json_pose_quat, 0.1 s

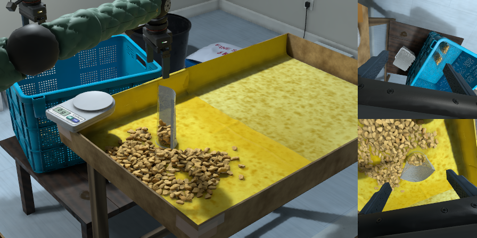R 954 -377 293, 4 1 -100, 24 97 2, 110. L 777 85 287, 0 0 -100, 0 100 0, 110. Camera -77 -1707 1096, 55 66 -51, 77 -64 1
{"right": {"position": [0.954, -0.377, 0.293], "rotation": [0.019, 0.122, 0.992, 0.009], "gripper": 0.110}, "left": {"position": [0.777, 0.085, 0.287], "rotation": [0.001, 0.000, -1.000, -0.001], "gripper": 0.110}}

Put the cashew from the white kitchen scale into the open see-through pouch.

{"right": {"position": [0.950, -0.375, 0.296], "rotation": [0.017, 0.122, 0.992, 0.010]}, "left": {"position": [0.778, 0.085, 0.286]}}
